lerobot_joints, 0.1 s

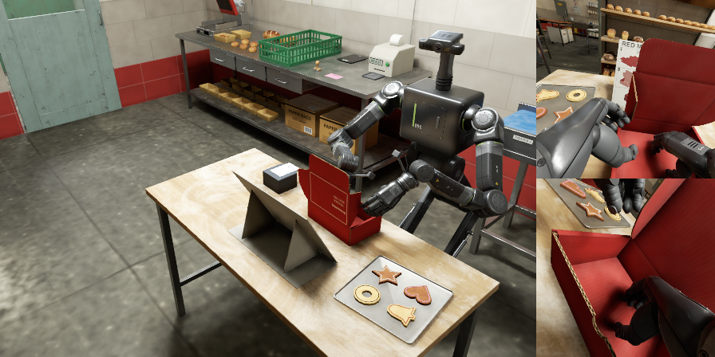R joints 55 18 -58 85 35 -68 28, 561 -18 837, 1 1 -100, 90 44 1, 39, tips 15 21 124, 21 75 125, 4 74 125, -13 75 121, -27 77 110. L joints 40 31 -30 109 35 -68 74, 562 107 969, 22 -67 -71, -95 -31 0, 40, tips 15 -20 124, 21 -74 125, 4 -75 125, -12 -75 122, -27 -77 109. Torso joints 290. Base. Camera 1663 978 1879, -52 -69 -50, -79 61 -4
{"right_j1.pos": 54.6, "right_j2.pos": 17.9, "right_j3.pos": -58.3, "right_j4.pos": 84.9, "right_j5.pos": 34.9, "right_j6.pos": -68.1, "right_j7.pos": 28.5, "right_grip.pos": 40, "right_thumb_x.pos": 14.7, "right_thumb_y.pos": 20.9, "right_thumb_z.pos": 124.1, "right_index_x.pos": 20.9, "right_index_y.pos": 75.2, "right_index_z.pos": 125.4, "right_middle_x.pos": 4.0, "right_middle_y.pos": 74.1, "right_middle_z.pos": 125.4, "right_ring_x.pos": -13.0, "right_ring_y.pos": 75.0, "right_ring_z.pos": 121.1, "right_little_x.pos": -27.0, "right_little_y.pos": 77.3, "right_little_z.pos": 109.6, "left_j1.pos": 39.6, "left_j2.pos": 30.6, "left_j3.pos": -30.2, "left_j4.pos": 108.6, "left_j5.pos": 34.8, "left_j6.pos": -67.6, "left_j7.pos": 74.3, "left_grip.pos": 42, "left_thumb_x.pos": 14.7, "left_thumb_y.pos": -19.5, "left_thumb_z.pos": 124.1, "left_index_x.pos": 21.0, "left_index_y.pos": -74.2, "left_index_z.pos": 125.3, "left_middle_x.pos": 4.4, "left_middle_y.pos": -74.7, "left_middle_z.pos": 124.8, "left_ring_x.pos": -12.1, "left_ring_y.pos": -75.1, "left_ring_z.pos": 122.0, "left_little_x.pos": -27.3, "left_little_y.pos": -76.9, "left_little_z.pos": 109.0, "t1.pos": 290.0, "forward.pos": 0.0, "left.pos": 0.0, "turn_left.pos": 0.0}

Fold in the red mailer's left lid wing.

{"right_j1.pos": 53.8, "right_j2.pos": 18.2, "right_j3.pos": -58.7, "right_j4.pos": 85.0, "right_j5.pos": 34.4, "right_j6.pos": -67.5, "right_j7.pos": 28.6, "right_grip.pos": 53, "right_thumb_x.pos": 14.7, "right_thumb_y.pos": 9.4, "right_thumb_z.pos": 125.1, "right_index_x.pos": 20.9, "right_index_y.pos": 74.7, "right_index_z.pos": 125.4, "right_middle_x.pos": 3.9, "right_middle_y.pos": 74.4, "right_middle_z.pos": 125.7, "right_ring_x.pos": -13.0, "right_ring_y.pos": 74.5, "right_ring_z.pos": 121.0, "right_little_x.pos": -27.1, "right_little_y.pos": 77.4, "right_little_z.pos": 109.6, "left_j1.pos": 39.7, "left_j2.pos": 30.5, "left_j3.pos": -30.2, "left_j4.pos": 108.5, "left_j5.pos": 34.8, "left_j6.pos": -67.7, "left_j7.pos": 74.3, "left_grip.pos": 42, "left_thumb_x.pos": 14.5, "left_thumb_y.pos": -19.6, "left_thumb_z.pos": 124.1, "left_index_x.pos": 21.2, "left_index_y.pos": -74.6, "left_index_z.pos": 125.3, "left_middle_x.pos": 4.4, "left_middle_y.pos": -74.7, "left_middle_z.pos": 124.8, "left_ring_x.pos": -12.1, "left_ring_y.pos": -75.1, "left_ring_z.pos": 122.0, "left_little_x.pos": -27.5, "left_little_y.pos": -76.7, "left_little_z.pos": 108.8, "t1.pos": 289.6, "forward.pos": -0.1, "left.pos": 0.1, "turn_left.pos": 0.0}
